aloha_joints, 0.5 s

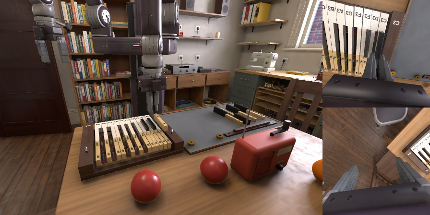R joints 6 14 22 123 0 21 -6, 347 -220 296, 0 0 -100, 0 100 0, 94. L joints 5 42 34 107 -1 -2 35, 350 214 129, -1 0 -100, -63 78 0, 10. Torso joints 826. Base. Camera 861 391 341, -90 -25 -36, -27 96 1
[0.087, 0.727, 0.586, 1.870, -0.015, -0.035, 0.604, 0.11, 0.108, 0.242, 0.386, 2.152, -0.007, 0.362, -0.102, 1.00, 0.826, 0.000, 0.000, 0.000]

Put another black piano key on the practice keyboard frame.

[-0.077, 0.837, 0.527, 1.671, 0.012, 0.104, 0.741, 0.00, 0.109, 0.261, 0.339, 2.181, -0.003, 0.361, -0.106, 1.00, 0.823, 0.000, 0.000, 0.000]
